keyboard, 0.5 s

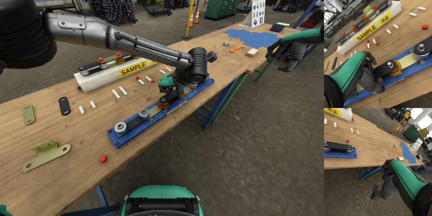R 412 211 375, 0 100 1, 0 -1 100, 29, tips 16 16 107, 16 78 108, 6 43 74, -10 40 66, -21 39 59. L 47 334 357, 8 99 6, 64 0 -77, 30, tips 16 -16 107, 17 -78 108, 6 -44 74, -10 -41 65, -22 -40 59. Base. Head 0 40. Camera 389, 0 77 64, 100 0 0

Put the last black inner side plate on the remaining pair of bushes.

L> a65 r25 s2 i1 e12 j1 ring 0 1 1 little 1 1 1
